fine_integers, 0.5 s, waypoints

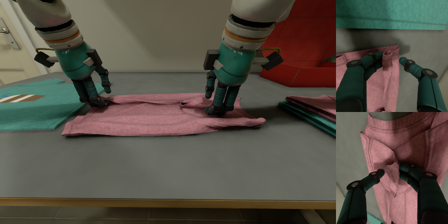R 458 -114 30, 42 -1 -91, -91 0 -42, 32, tips 0 -25 145, 12 24 146, -12 24 146. L 501 189 28, 42 -1 -91, 91 1 42, 32, tips 0 25 145, 12 -24 146, -12 -24 146. Base. Head 0 31. Camera 189 0 161, 85 0 -52, 0 -100 0
45842,-11409,2977,-19846,19784,-4465,3196,0,-2515,14535,1151,2382,14643,-1152,2400,14642,50097,18944,2818,19760,19849,4224,3196,0,2493,14505,1151,-2413,14621,-1152,-2414,14646,0,0,0,4,5492

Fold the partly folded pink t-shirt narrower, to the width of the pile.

45879,-11243,2939,-20187,20120,-3951,3195,0,-2484,14536,1152,2395,14647,-1151,2445,14663,50034,18956,2732,20069,20161,3747,3250,0,2525,14489,1152,-2479,14641,-1152,-2417,14641,-13,17,1,-22,5479
